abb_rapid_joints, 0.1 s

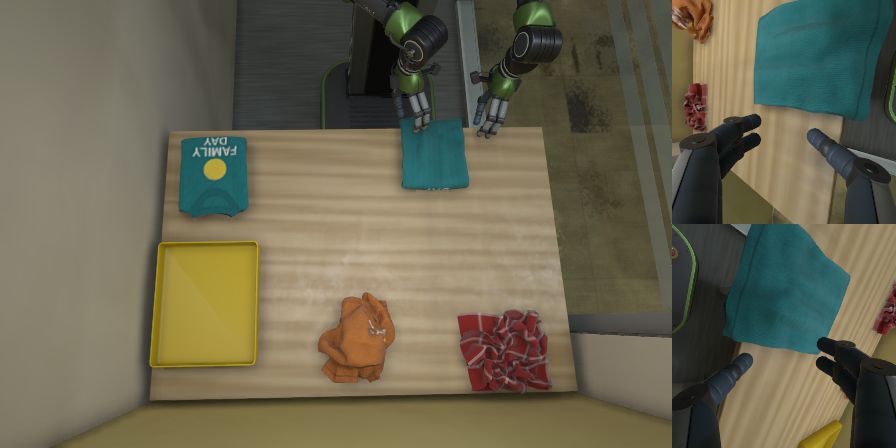R joints -47 -13 103 -3 -99 22, 351 0 87, 53 15 -83, 73 41 54, 69, tips 0 -43 146, 12 44 147, -12 43 147. L joints 3 -25 111 10 -89 -12, 372 183 90, 60 -23 -76, -78 0 -62, 50, tips 0 34 146, 12 -33 147, -12 -33 147. Torso joints 759. Base. Camera 855 -211 1093, -22 2 -97, 2 100 1
T_ROB_R: MoveAbsJ [-46.6,-12.8,102.9,-3.1,-98.6,21.6], vmax, fine, tool0;
T_ROB_R: g_MoveTo 69.5;
T_ROB_R: Set_thumb [0.0,-43.3,145.9];
T_ROB_R: Set_index [11.5,43.8,147.0];
T_ROB_R: Set_middle [-11.5,42.7,146.6];
T_ROB_L: MoveAbsJ [3.5,-25.2,111.0,9.9,-88.8,-12.2], vmax, fine, tool0;
T_ROB_L: g_MoveTo 50.0;
T_ROB_L: Set_thumb [0.0,34.1,145.5];
T_ROB_L: Set_index [11.5,-33.0,147.1];
T_ROB_L: Set_middle [-11.5,-32.9,147.2];
Set_torso [758.7];
Set_base [0.0,0.0,0.0];

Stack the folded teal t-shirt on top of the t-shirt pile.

T_ROB_R: MoveAbsJ [-47.2,-17.1,106.0,0.1,-91.8,28.3], vmax, fine, tool0;
T_ROB_R: g_MoveTo 63.0;
T_ROB_R: Set_thumb [0.0,-38.3,144.9];
T_ROB_R: Set_index [11.5,41.3,147.0];
T_ROB_R: Set_middle [-11.5,38.7,146.6];
T_ROB_L: MoveAbsJ [-0.4,-28.4,112.2,10.6,-84.4,-9.7], vmax, fine, tool0;
T_ROB_L: g_MoveTo 50.9;
T_ROB_L: Set_thumb [0.0,34.2,145.5];
T_ROB_L: Set_index [11.5,-33.3,147.1];
T_ROB_L: Set_middle [-11.5,-33.2,147.2];
Set_base [0.0,-0.2,0.0];
